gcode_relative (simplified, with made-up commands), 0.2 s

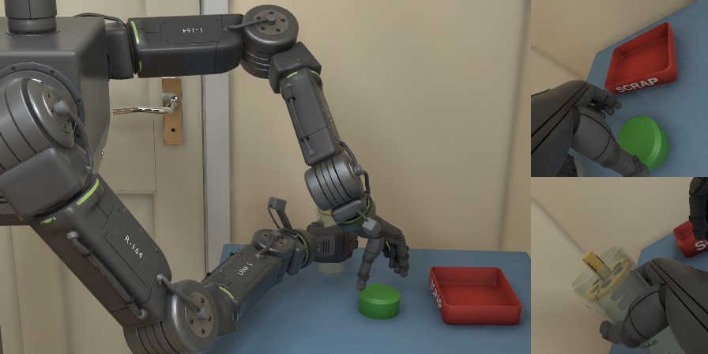R 494 242 897, 17 97 -16, 98 -17 1, 24, tips 13 16 103, 18 55 104, 3 52 104, -10 58 101, -21 68 92. L 548 74 880, 0 1 -100, -85 -53 -1, 74, tips 13 4 105, 18 -82 106, 4 -83 105, -11 -83 102, -23 -83 88. Base. Camera 287 -1091 1466, 6 94 -34, 100 -6 1

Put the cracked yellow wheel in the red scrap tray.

T1 G91 G1 X0.0 Y0.0 Z0.0 A0.0 B0.0 C0.0 S9.3
T2 G91 G1 X0.0 Y2.0 Z24.4 A0.0 B0.0 C-2.7 S54.4
T2 M100 (thumb) 0.1 -7.0 0.1
T2 M100 (index) 0.0 7.2 0.1
T2 M100 (middle) 0.0 8.9 0.0
T2 M100 (ring) 0.0 8.0 0.0
T2 M100 (little) 0.0 6.4 2.2
